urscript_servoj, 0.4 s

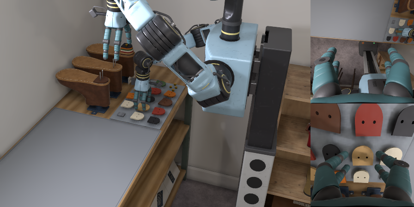R joints 44 54 -67 105 -119 81 137, 429 -239 34, 1 0 -100, 0 100 0, 60, tips 19 -38 131, 19 38 131, -19 39 131, -19 -39 131. L joints 149 33 -116 94 -42 99 -37, 404 139 484, 0 0 -100, 0 -100 0, 112, tips 19 66 131, 19 -66 131, -19 -66 131, -19 66 131. Torso joints 714. Base. Camera -43 1357 1088, 21 -82 -54, -97 -26 2
servoj([0.7705, 0.9395, -1.1691, 1.8241, -2.0779, 1.4173, 2.3943]) # right
rq_move(117) # right
set_thumb([0.019, -0.038, 0.131]) # right
set_index([0.019, 0.038, 0.131]) # right
set_middle([-0.019, 0.039, 0.131]) # right
set_ring([-0.019, -0.039, 0.131]) # right
servoj([2.6056, 0.5767, -2.0267, 1.6355, -0.7384, 1.7207, -0.6511]) # left
rq_move(0) # left
set_thumb([0.019, 0.066, 0.131]) # left
set_index([0.019, -0.066, 0.131]) # left
set_middle([-0.019, -0.066, 0.131]) # left
set_ring([-0.019, 0.066, 0.131]) # left
set_torso([0.714])
set_base([0.000, 0.000, 0.0000])

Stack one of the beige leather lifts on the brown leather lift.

servoj([0.7506, 0.9208, -1.1829, 1.7902, -2.1026, 1.3837, 2.3868]) # right
rq_move(116) # right
set_thumb([0.019, -0.039, 0.131]) # right
set_base([0.000, 0.000, 0.0001])
